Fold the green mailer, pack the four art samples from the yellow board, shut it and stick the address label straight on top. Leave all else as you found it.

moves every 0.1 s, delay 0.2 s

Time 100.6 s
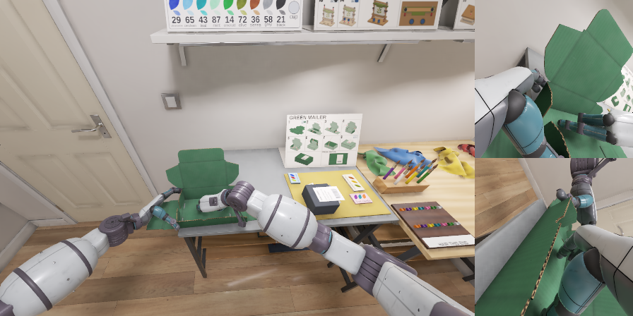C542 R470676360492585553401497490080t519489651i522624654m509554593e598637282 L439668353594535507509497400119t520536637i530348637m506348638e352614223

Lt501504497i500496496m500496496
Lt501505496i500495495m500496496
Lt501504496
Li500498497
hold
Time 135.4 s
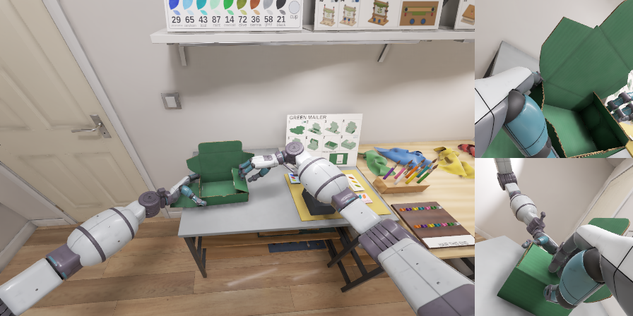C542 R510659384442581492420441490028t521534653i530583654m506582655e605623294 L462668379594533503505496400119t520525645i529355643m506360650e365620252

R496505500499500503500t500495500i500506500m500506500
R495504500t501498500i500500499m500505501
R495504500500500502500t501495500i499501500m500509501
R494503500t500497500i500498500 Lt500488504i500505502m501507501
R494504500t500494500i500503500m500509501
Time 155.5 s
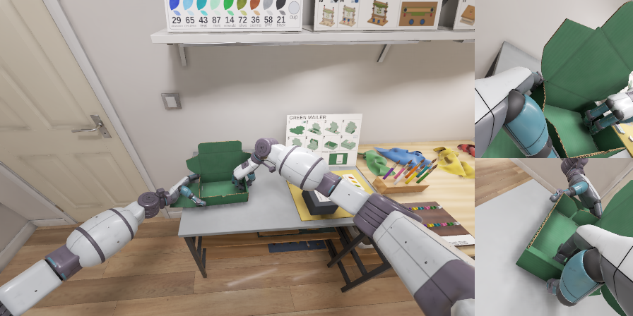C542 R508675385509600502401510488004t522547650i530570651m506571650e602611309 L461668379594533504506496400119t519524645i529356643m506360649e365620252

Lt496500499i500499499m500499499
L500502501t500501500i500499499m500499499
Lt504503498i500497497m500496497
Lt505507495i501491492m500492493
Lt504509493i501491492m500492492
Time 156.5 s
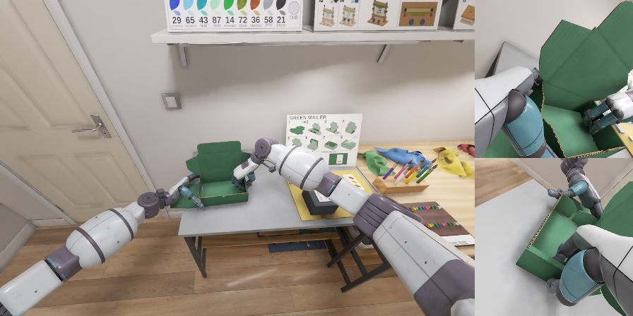C542 R508675385509600502401510488004t522547650i530570651m506571651e602611309 L461668379594533504505496400119t520540634i530345635m506348640e365621252

L470497499
L459497497501501500500t504505494i500499499
L458497495502502500500t504503498i500501502m500502502e490496484
L464495497504503501500i500500501m499500500
L473493499507504502500t503500501i500501501m500501500
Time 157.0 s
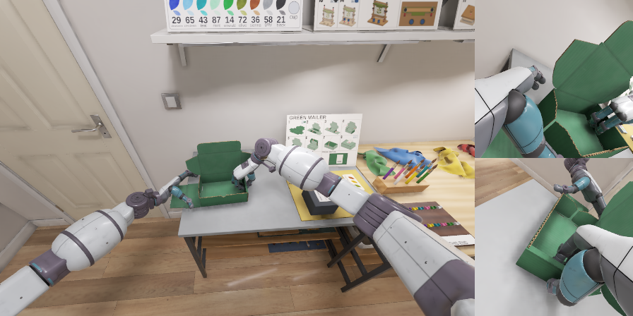C542 R508675385509600502401510488004t522547650i530570651m506571651e602611309 L447667377594534503504498400119t518537634i530341631m506342634e361619246

L484493500511507504500t502501500i500501501m500502501
L491493500514509505500t501498505i500505505m500505505
L495491502515510505500i500508508
L495492502515510505500t500495505i500511509m500505505
L496491502516510505500i500508507m500505505
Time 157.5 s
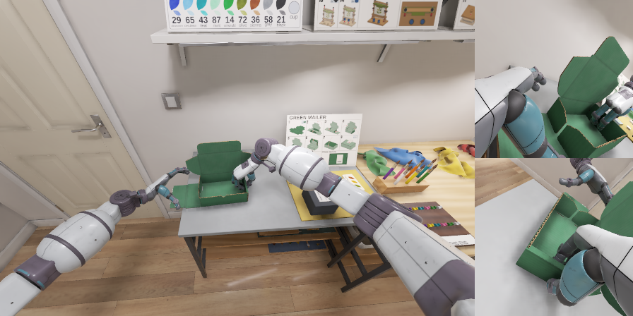C542 R508675385509600502401510488004t522547650i530570651m506571651e602611309 L438662376591541500492518402119t521537638i530345636m506347638e362621244

L496491501516510505500t500495503i500506505m500507506
L497491501515510505500t500493504i500504503e505502508
L496491502515510505500t500492505i500506504m500506504e504500510
L495491502516510506500t500493504i501500500m500506504e504500510
L496491501516510506500t500495503i500499499m500507505e505500510
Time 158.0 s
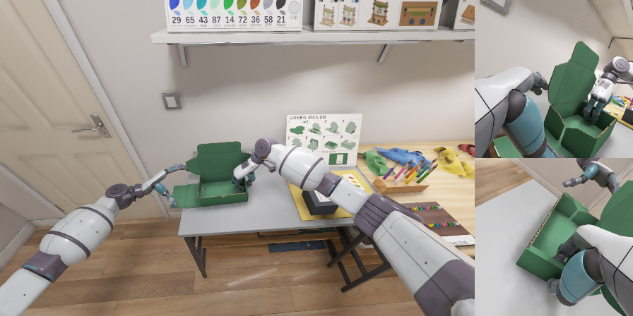C542 R508675385509600502401510488004t522547650i530570651m506571651e602611308 L436657375587550497473543414119t521528644i529355644m506355645e365623247

L497491501516510505500t500495503m500508505e504499511
L497491501516510505500t500494504e504499511
L497492500515510505500t500493504i501500500m500505503
L496491501515510506500t500494503m500506503
L496491500516511506500t500495502m500508503
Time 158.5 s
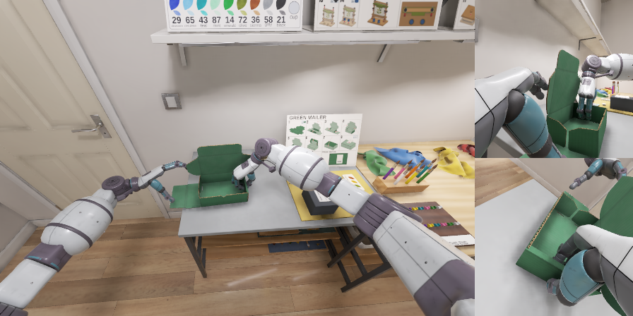C542 R508675385509600502401510488004t522547650i530570651m506572651e602611308 L434653375581558499455561435119t521519649i528354643m506365652e367623252

L496491501516511506500t500495502m500506502
L497491501516511506500t500493503m500507501
L497491500516510506500t500491502
L497491500516510506500t500491501m500505500
L497491500516511506500t500493500m500506500e498492511
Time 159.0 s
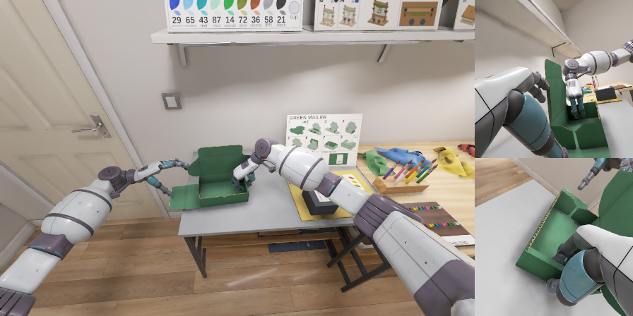C542 R508675385509600502401509487004t522547650i531570651m506572651e602611308 L431648375575566503439570463119t521510653i528354643m506375655e369622257

L497492500516511506500t500500499m501508500e498491512
L497492500514510505500t500503500m501505500
L498496500508506503500m501505500
Lt500501500m500503500
Lt500498500
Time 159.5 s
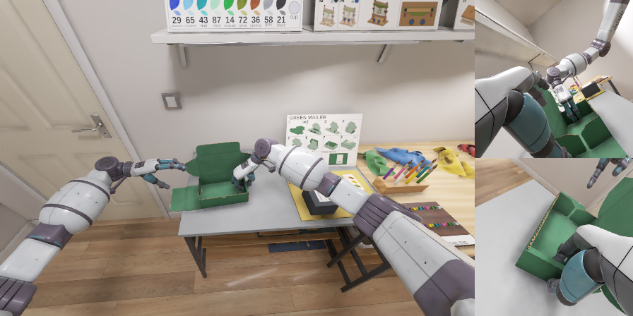C542 R508675385509600502401509487004t521548650i531570651m506573651e601611309 L429644375570571510430571491118t521507653i530354643m506383654e368619262

Lt500495500
Lt500495500
Lt500495500
Lt500499500i500501501m500501500
L501502504500500500500t500494501i500505503m500502500
L501503504t500498500i500503502m499500500
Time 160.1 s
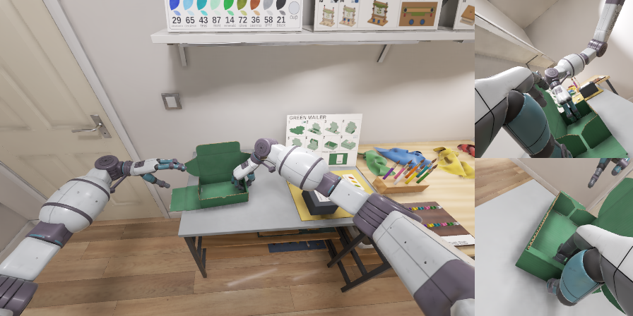C542 R508675385509600502401509487004t521548650i531570651m506572651e601611309 L429644375570571509430570491110t521500653i530354643m506386654e368619262

Li500505504m500499500
Li500507505m500499500
Li500510507
Li500511507
Li500512505
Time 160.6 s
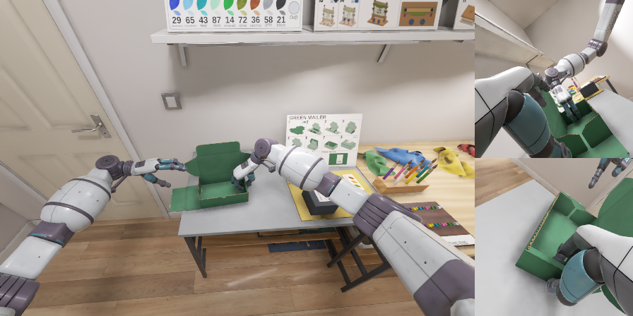C542 R508675385509600502401509487004t521548650i531570651m506572651e601611309 L430644375570571509430571491104t521498653i530361648m506386654e369619262

Li500512503
Li500510501
Lt500501500i500503499
Lt500504500i500498498m500497500
Lt500509500i501492498m500492500
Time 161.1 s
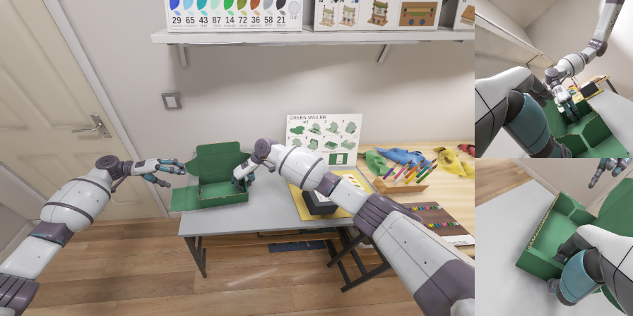C542 R508675385509600502401509487004t521548650i531570651m506572651e601611309 L430644375570571509430570491094t521498653i529381656m506386654e369619262

Lt500513499i500492499m500487500
Li500496500m500487500
Lt500507499
Li500498500
hold
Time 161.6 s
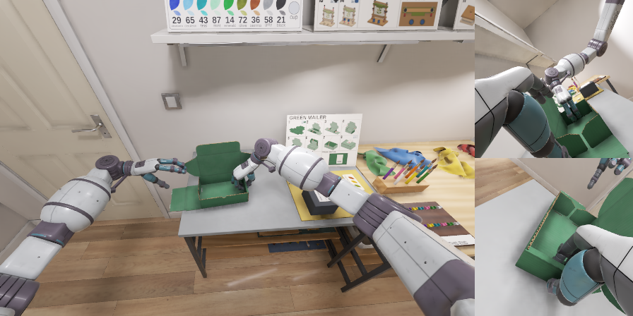C542 R508675385509600502401509487004t521548650i531570651m506572651e601611309 L430644375570571509430570491119t521512652i530373654m506372655e368619262

Li500497499
hold
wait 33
L502502500t500496501i500502501
L512503490500500501500t500492501i500508501m500503500
L523505480501500503500t500491501m500506500
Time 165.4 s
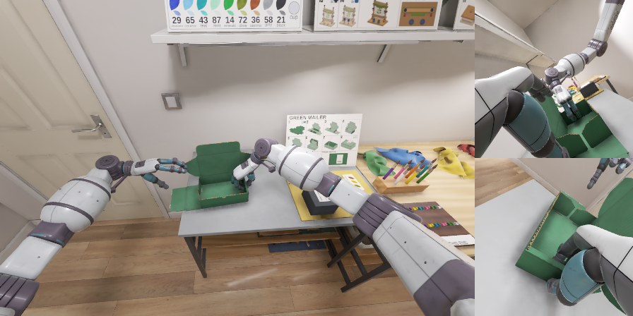C542 R508675385509600502401509487004t521548650i531570651m506572651e601611309 L430644375570571509430570491119t521513652i530370653m506370655e368619262

L528505481501499505500t500493501m500510500
L525503489502498506500t500494500i500505500m500511500
L522502496502498507500t500495500i500506500m500511500e494497494
L521502499502499507500t500495500i500507500m500505500e494495497
L521501499502499507500t500495500i500505500m500505500
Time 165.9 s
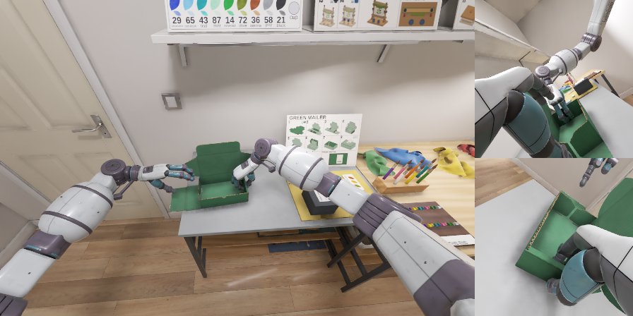C542 R508675385509600502401509487004t521548650i531570651m506573651e601611309 L441646368563577513424564492098t521501653i530382655m506383655e366620254

L521502499503499508500t500495500i500505500m500505500
L520501499503498508500t500495500i500505500
L521502499503498508500t500494500i500506500m500505500
L521502499502498508500i500505500m500505500
L521502499502498508500t500494500i500506500m500506500
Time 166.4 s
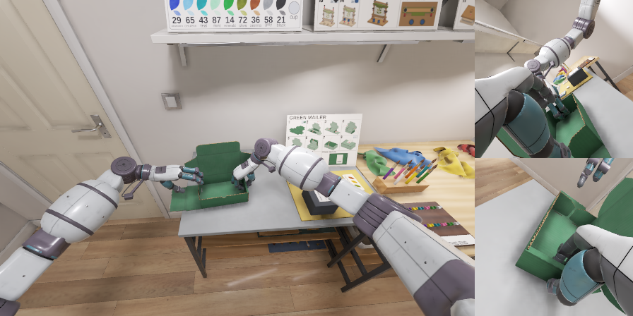C542 R508675385509600502401510487004t521548650i531570651m506573651e601611309 L451647367551584518415553492083t521494653i530390654m506390655e364618255

L521501499503498508500i500505500m500505500
L521502498503499508500t500495500i500506500m500506500
L521502499503499508500t500493500i500505500m500505500
L521502499502498508500t500490500i500506500m500506500e499494508
L522502499502498508500t500490500i500505500m500505500e500494509
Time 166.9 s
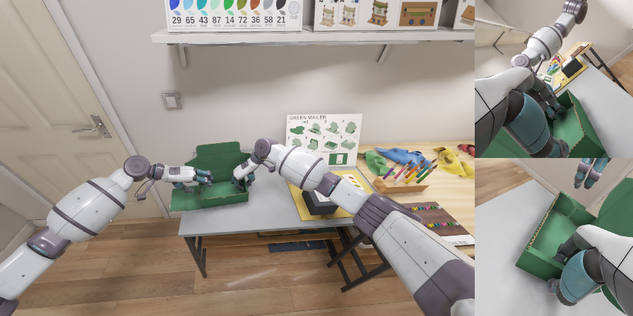C542 R508675385509600502401510487004t521548650i531570651m506573651e601611309 L461647366537590523409540492067t521486653i529399654m506399655e363616257

L521501499503498508500t500491500i500506500m500506500e501496510
L521502499503499508500t500498500i500505500m500505500
L521503498502499508500t500497500i500506500m500506500
L522502499502498508500t500497500i500505500m500505500
L522503499502498508500t500495500i500506500m500506500
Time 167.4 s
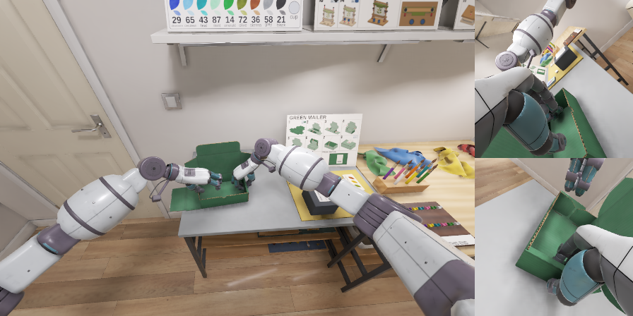C542 R508675385509600502401510487004t521548650i531570651m506573651e602611309 L471648364523593528404527491049t522477653i529407655m506407655e365614262

L521502499503499508500t500493500m500505500
L521502499503499508500t500491500i500506500m500506500
L521502498503498508500t500490500i500507500m500505500
L522503499502498508500t500496500m500506500
L522503499502498508500t500497500i501505500m500505500
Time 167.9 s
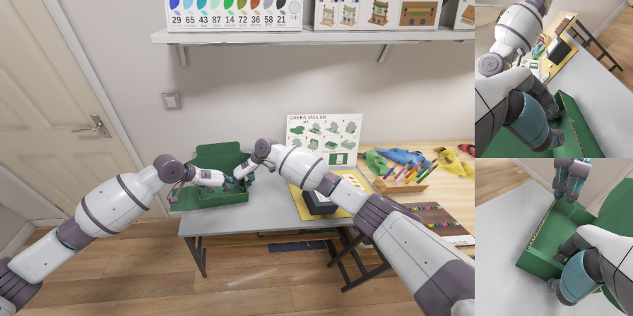C542 R508675385509600502401510487004t521548650i531570651m506573651e602611308 L481649363509594534402514488030t522466653i529416655m506416655e370616269

L522503499502499508500t500495500i501506500m500506500
L521502498502499509500i500508500m500505500
L521503499502499508500i500505500m500505500
L521504501502498507500t499495500i500505500m500505500
L521505503502499506500t499495500i500505500m500505500
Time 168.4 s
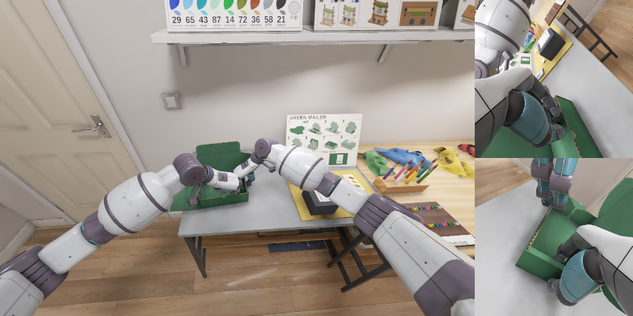C542 R508675385509600502401510487004t521548650i531570651m506573651e602611309 L492650362494593537401500486015t522460653i530426655m506424655e379619276

L520505508502499505500t500495500i500505500m500506500
L519508511t500495500i500506500m500506500
L519509513t500495500i500506500m500506500
L518509514t500495500m500505500
L518509515t500498499i500502499m500501499
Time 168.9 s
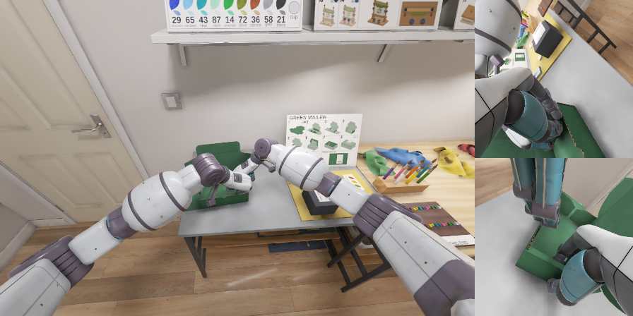C542 R508675385509600502401510487004t521548650i531570651m506573651e601611308 L501652365488591539401494484000t521453654i530433655m506432655e390622283

L516509515t501492498i500506498m500503499
L510506511t501486496i499510497m500505498
Lt502483494i499512496m500507498
Lt501492497i499507497m500502499
Lt501500500i500501500m500498501
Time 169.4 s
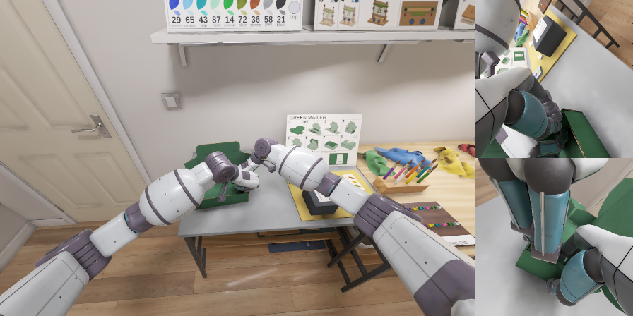C542 R508675385509600502401509487004t521548650i531570651m506573651e601611308 L507655370488591539401493484000t521448653i530435655m506437654e396623287

Li500501500m500498501
Lt501498499i501502499
Lt500498499i500502499
hold
Lt500497499i500502499
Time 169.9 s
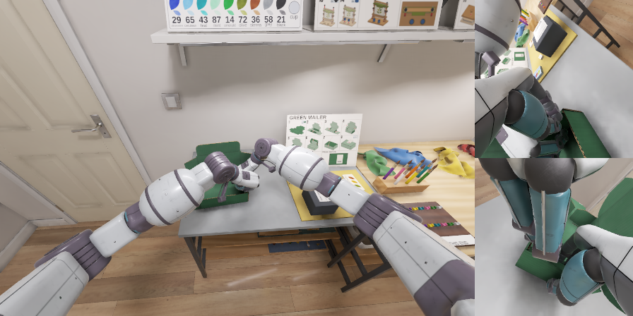C542 R508675385509600502401509487004t521548650i531570651m506573651e602611308 L507655370488591540401494484000t521449653i530435655m506436654e396623287

L501502502t501497499m500501500
L504502503
L506503503
L507503504
L506503504
hold
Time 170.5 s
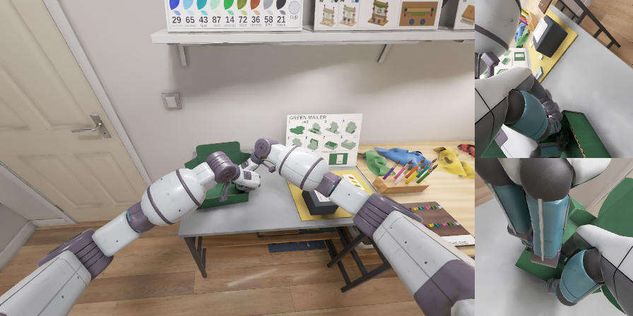C542 R508675385509600502401510487004t521548650i531570651m506573651e602611309 L509655371488591539401494484000t521449653i531436654m506437654e398624288

hold
L501502502
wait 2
L501504502t500497499
L501507502i500499500
L501510502
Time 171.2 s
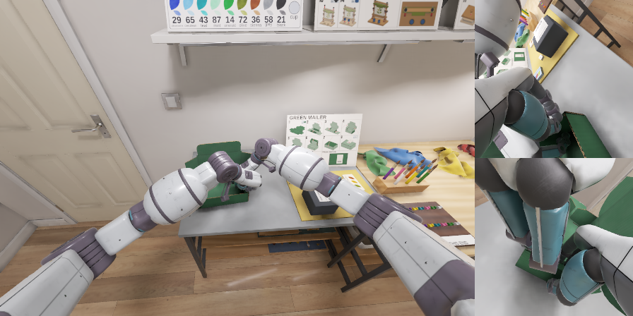C542 R508675385509600502401509487004t521547650i531570651m506573651e602611309 L510655371488591539401494484000t520450653i530437654m506437654e399624288

L500512502t501497499
L500515502
L500516502
L500517501t501496499i501496502
L500517501t501496498i501495502
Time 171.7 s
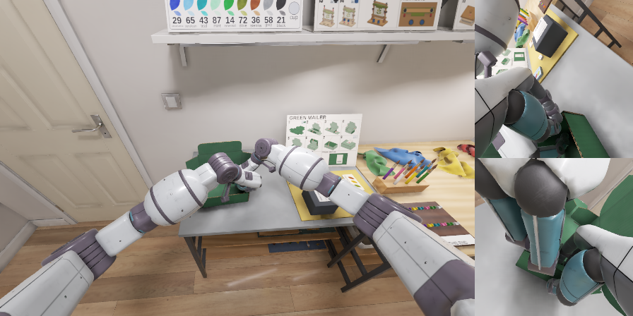C542 R508675386509600502401510488004t521547650i531571651m506573651e602611309 L510657372488591540401494484000t520452653i530440652m506437654e399624288

L501515502
L501516501t501496498
L501517501m500499500
L500518501t501496499i501493502
L500520501
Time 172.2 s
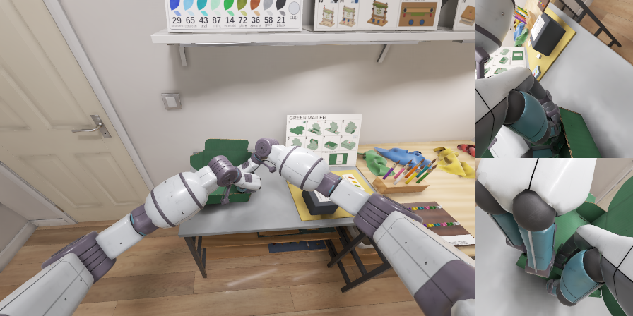C542 R508675386509600502401509488005t521546651i530570651m506572651e602611309 L510660372489591540401495484000t519453652i530441652m506439654e399625287

L499522501t501496499
L499523501
L498523501i502492503
Lt501497499
hold
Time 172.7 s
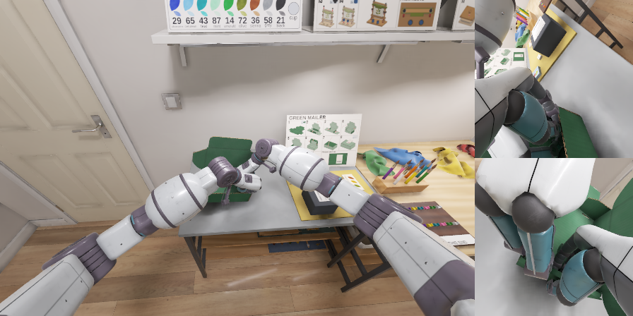C542 R508675386509600502401509488006t521545651i530570651m506573651e602612309 L511661373491591540401497484000t519453652i530441652m506439653e399626287

L497523500
hold
hold
L498522501
L498521501i502491503
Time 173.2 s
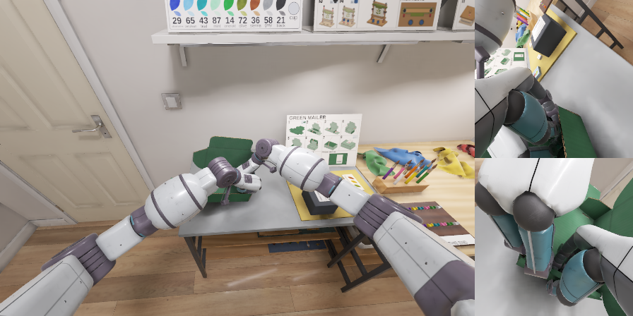C542 R509675386509600502401509487006t521545651i530569651m506573651e602612309 L511661372491591540401497484000t519454652i530442652m506439653e399626286

L496516500
L494510499
L494504498
L496498497
L497490496
L496483495499501501500t500499499
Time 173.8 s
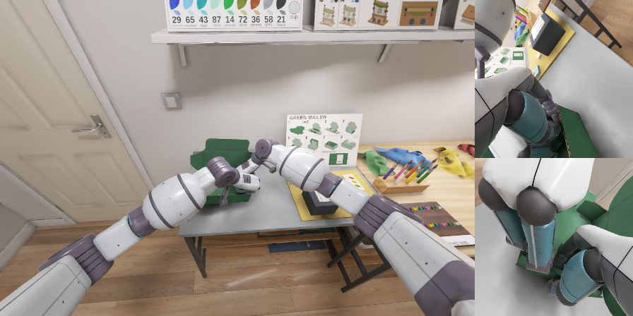C542 R508675385509600502401509487005t521546651i530569651m506572651e602611308 L509660371489591539401495484000t519453652i531439653m506437654e397625285

R501509500 L489481496497501498500t501501500i500495501m500498500
R501508500t503522491i499488496m501496499 L478483498493501495500t501505501i499494501m500494500
R500507500t503515494i499492498m501497499 L466487499489501491500t501510501i499490500m500489500
R500506500t501509497i499495499m500499500 L458489500486502488500t501505501i499495500m500493500
R500505500t500502499i500499499 L454491500484502486500t500506501i499495500m500493501
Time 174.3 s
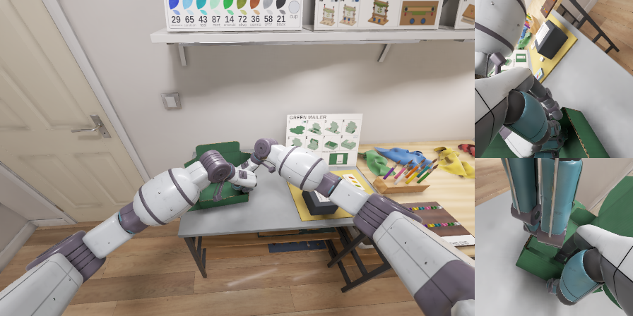C542 R508675385510600502401510487004t521548651i530571652m506574652e601611308 L502651368493594534401498486002t520454652i531430655m506433654e389620284

Rt500501500i500500499m499500500 L453491500484503486500
R500504500t500500499 L452491500486502486500t500506500i500495500m500494500
R500499500i501500500m500501500 L451493500488502486500t501502500i500498500m500497500
R500487499499500501500t500500499i500501500 L448497499491502486500t501504500i500496500m500495500
R500476499499499503500t500498500i500504500m500504499 L444501499494501486500t501501500i500498500m500498500
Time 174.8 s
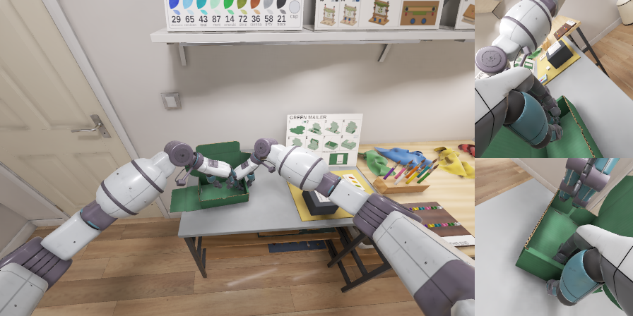C542 R508675385510599502401510487008t521545651i530572651m505574652e601611308 L481645367517598511402518488019t520462653i530422655m506423654e374615275

R500471499498499504500t500490502i500510502m500509501 L440503499497500486500t501504500i499495500m500495500
R500472498498500504500t500486503i500513503m500511502 L439505498499500486500t500501500i500499500m500498500
R499473499499500504500t500489502i500509502m500506502 L438506498501500487500t500505500i500496500m500495500
R494476499501500504500t500496501i499502501m500499501 L438507499501500487500t500502500i500499500m500498500
R482484496505500505500t500501500i499498500 L439507499501500487500t500505500i500495500m500495500e492501480
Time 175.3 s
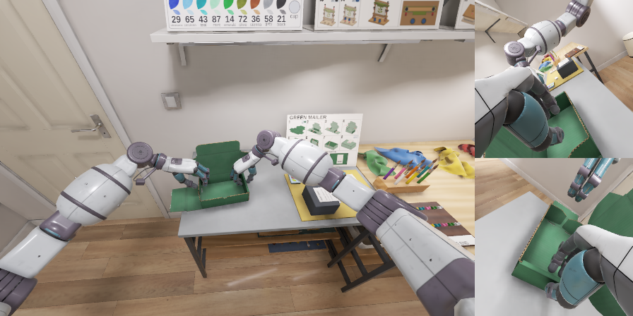C542 R508662385505600501401505487029t521535653i531584654m506584653e605608309 L453643366540591505409541488027t521466653i530418655m506418655e365616260

R470493493510500506500t500503500i499499500m500500501 L441510501501500487500t500501500i500498500m500499500e496502487
R463498491514500507500i500497500m500498500 L446516505501500488500t500505500i500495500m500496500e502505496
R465502491513500507500t501504499i500498500m500499500 L454527509501500488500t500502500i500499500m500499500e511510506
R479502495508500505500t500499500i500501500m500499500 L464537515501500490500t500505500i500496500m500495500e519512517
R493501499t500500501i500499500m500499500 L473539516501500492500t500507500i500493500m500493500e522509523
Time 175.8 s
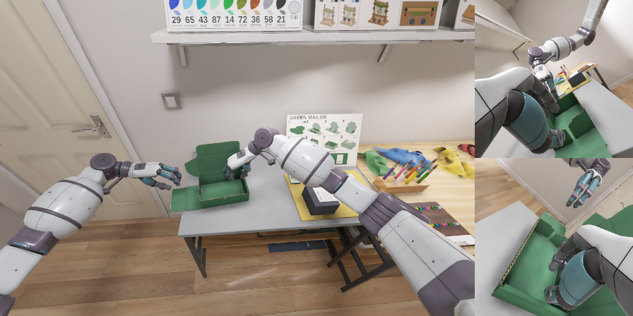C542 R495655383495599516401497487027t521535653i530583654m506582654e604612306 L425647367560580508421561490037t521471653i530413655m506413655e364618255

Rt501505499i500496499m500498499 L487528511500500496500t500510500i500490500m500490500
Rt500499500i500501500m501500500 Lt500511500i500489500m500489500
Rt500499500i500499500m500500501 Lt500512500i500489500m500489500
Rt500507499i500497500m500498500 Lt500512500i500489500m500489500
Rt502518495i500489497m500494498 Lt500512500i500489500m500489500
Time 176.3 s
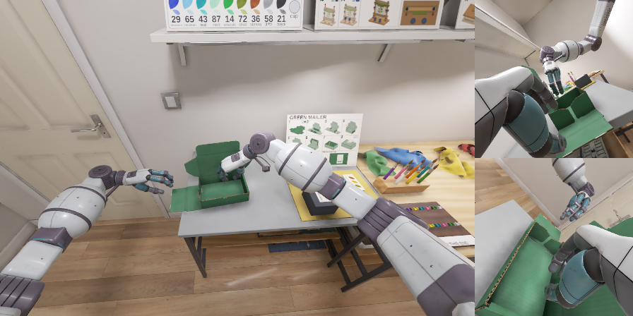C542 R491655383492598520401494487023t522537652i530581654m506581654e604613305 L416658373568573509428569491060t521482653i530401655m506401655e370621261

Rt500498501i500501501m500500499 Lt501511500i500489500m500489500
Ri500503501m500502501 Lt501511500i500489500m500489500
R501504500t499488503i500506502 L499502499
Lt500504500
R501503500
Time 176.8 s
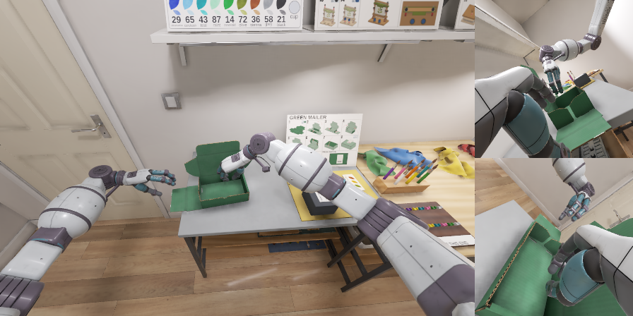C542 R491655383492598520401494487022t521538653i530580654m506580654e604613305 L416658373568573509427568491095t522500653i530384655m505384655e370621261

L500501500
hold
hold
R500517499501498500500 L501504497500499499500
R501534499501497501500 L502508494500498499500
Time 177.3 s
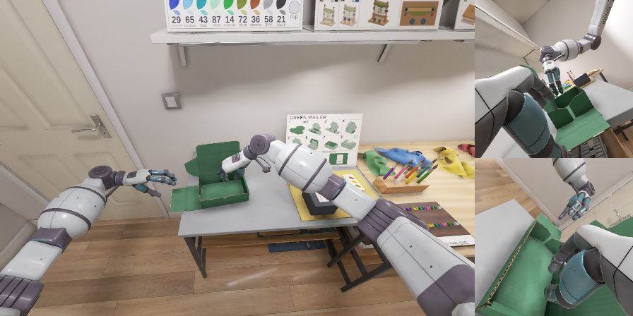C542 R492656383492598520401494487024t521536653i530581655m506581655e604613305 L416659372568573509427568491100t521502653i530382655m505382655e370621261

R501543498501497501500 L503511493500497498500
R502537500501497501500 L503509494500497498500
R501529500e497506496 L504508493500497498500
R500523500 L504510493
R500512500 L502506495500499499500
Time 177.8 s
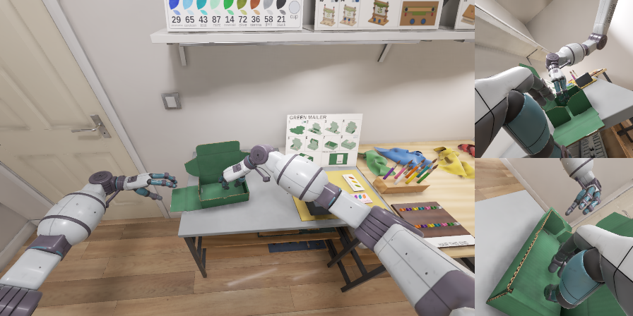C542 R492673382489597521402493482024t521536653i530581655m506581655e602619301 L417663370569571512430570487100t521502653i530382655m505382655e370624256

hold
hold
Rt501499500 L500501501
hold
hold
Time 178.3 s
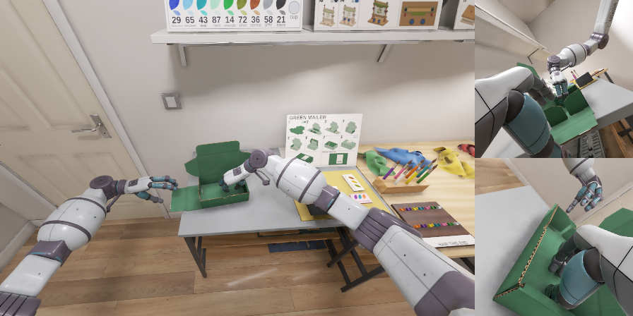C542 R492675382490597521402494482024t520536653i530581655m506581655e602619301 L418664368570571512431571487100t521502653i530382655m505382655e371625255

hold
Rt502499501 L500499501
L500498501
hold
Rt502498501
hold
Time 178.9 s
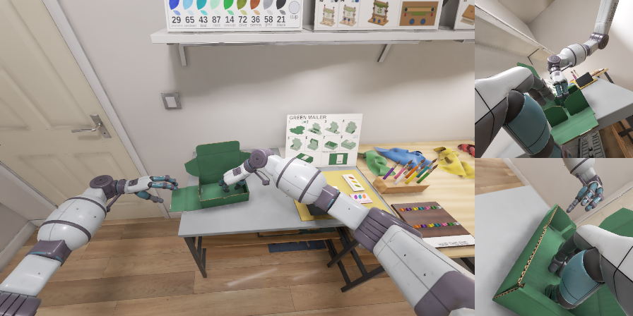C542 R492675382490597521402494482025t521536653i530581655m506581655e602619301 L418664369570571512430571487100t521502653i530382655m505382655e371625255

hold
R500505500t503498500
R500508500
R500511500
R500513500t503498501
R500515500
hold
R501516500t504497501
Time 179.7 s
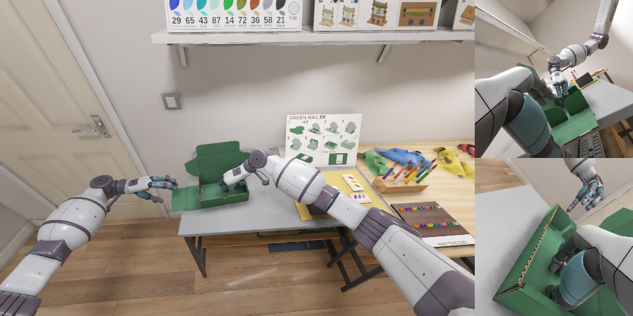C542 R492676383490597522402494482025t520536653i530580655m506581655e601619302 L418664369570571512430571487100t521502653i530382655m505382655e371625256

hold
hold
R500516501 L501506503i500501500m500501500
R500517501t505497502 L502512504501499500500t500499500
L503517504
L503517504
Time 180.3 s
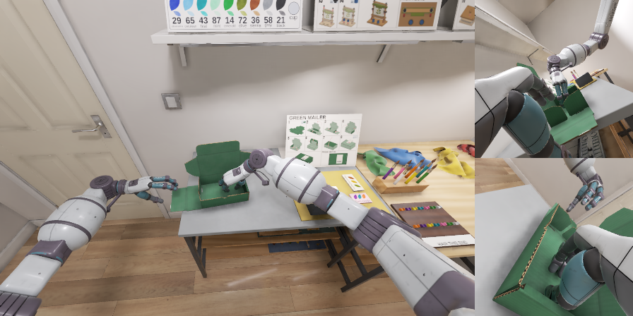C542 R492676383490597522402494482025t520535653i529580654m506581655e601619302 L418665369570571512431571487099t521502653i530382655m505382655e372626256

R501516501i501500501 L503516505
Rt506496502 L504516505t500498500m500501500
L506514505i500499500
L508512505t500493501i500503500m500502500e503502503
Ri500501500 L513508506t500497500i500502500m500503500e503502502
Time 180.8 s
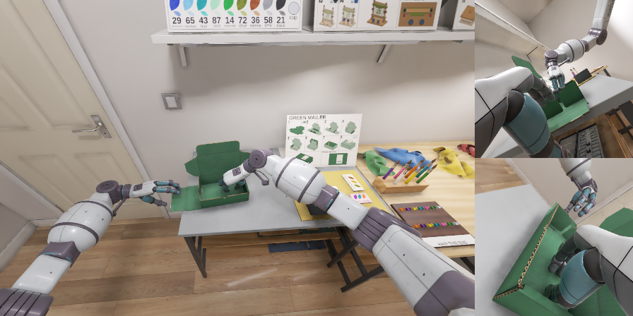C542 R492675383491597522402495482024t521536653i530580655m506581655e601619302 L420673370570570513431571487097t521500653i530383655m505383655e376628258

Rt505496501 L516505506t500496500i500503500m500505500e505503501
L518503506t500498500i500503500m500505500e506504501
L517500506t500496500i500503500m500505500e504503500
Rt505495501i500501500 L512495504500500501500t500496500i500503500m500505500e499500498
Ri500501499 L505488504500500502500t500496500i500503500m500505500
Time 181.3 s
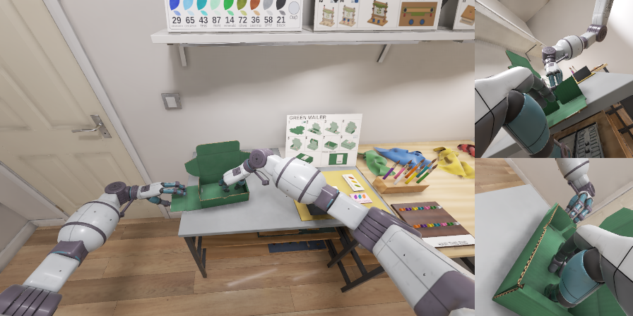C542 R492675383491597522402495482024t521536653i530580655m506581655e601619302 L428676371570571513431571487087t522495653i530387655m506389655e378630259

Rt506495501 L500484503500500502500t500496500i500504500m500505500
L501484502499500502500t500496500i500505500m500505500
R500516500t506494501 L507486503499500503500t500496500m500504500
Ri500499501 L513488505499500504500t500501500i500505500m500504500
Rt504497501i500501500 L519491506499500505500m500504500
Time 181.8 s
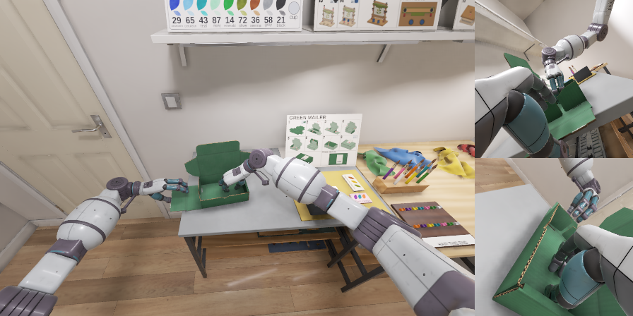C542 R492675383491597522402495482025t521536653i530581654m506581655e601619302 L430669372567573513428568487075t522490653i530392655m506396655e375628257

R501516500t502506500i500498500m500497499 L522493506499500506500i500504500
Rt502514497i500494498m500495498 L523490507499500505500i500504500
Rt502517496i500491498m500494498 L522487507499500504500i500504500
Rt502515497m500497499 L522485507t500496500i500501500m500501500
R500516500t502507499i500496500m501500500 L521483506t500491500i500503499m500503499e499496505
